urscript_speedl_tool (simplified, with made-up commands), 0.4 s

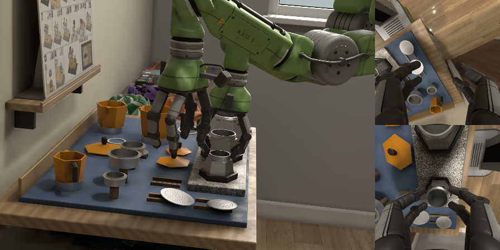R 105 404 1299, -8 100 1, 99 8 -9, 45, tips 19 -30 147, 18 31 146, -18 30 147, -18 -30 146. L 9 315 1057, 0 100 0, -57 0 -82, 68, tips 19 42 147, 18 -42 147, -18 -42 147, -18 42 147. Base. Camera 1329, 2 26 96, 100 -8 0

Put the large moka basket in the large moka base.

right: speedl(in_tool([0.215, -0.074, -0.063, -0.03, 0.00, 0.00]), a=5)
right: rq_move(164)
right: set_thumb([0.000, 0.000, 0.000])
right: set_index([0.000, 0.000, 0.000])
right: set_middle([0.000, 0.000, 0.000])
right: set_ring([0.000, 0.000, 0.000])
left: speedl(in_tool([-0.202, -0.103, 0.065, 0.00, 0.01, -0.48]), a=5)
left: rq_move(109)
left: set_thumb([0.000, 0.000, 0.000])
left: set_index([0.000, 0.000, 0.000])
left: set_middle([0.000, 0.000, 0.000])
left: set_ring([0.000, 0.000, 0.000])
set_base([0.000, 0.000, 0.000])
